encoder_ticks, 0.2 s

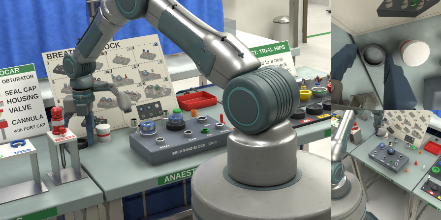R joints -23 55 76 1 49 -133, 640 267 15, -1 0 -100, -40 -92 0, 68. Torso joints 161. Base. Camera -941 559 673, 89 -31 -34, -35 -93 -6
1781,2678,2914,2054,2602,533,68,161,0,0,2048

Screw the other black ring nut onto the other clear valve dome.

1781,2679,2915,2054,2598,533,68,161,0,0,2048
